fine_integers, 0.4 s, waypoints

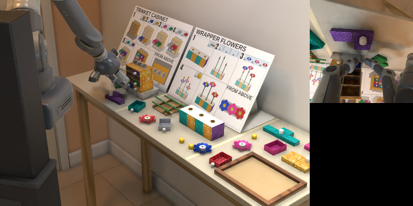R 649 -79 851, 46 -27 -85, 51 86 0, 14, tips 0 -19 175, 30 125 157, 0 18 178, -30 125 157. Base. Camera -1094 -684 1680, 86 23 -45, 25 -97 -2
64925,-7924,85066,6900,25012,-1975,1374,0,-1940,17543,3034,12462,15698,0,1764,17806,-3034,12458,15695,0,0,0

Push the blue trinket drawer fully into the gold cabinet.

65071,-8082,85096,6978,24968,-2012,1450,0,-1957,17540,3034,12471,15688,0,1767,17800,-3034,12418,15740,5,1,11
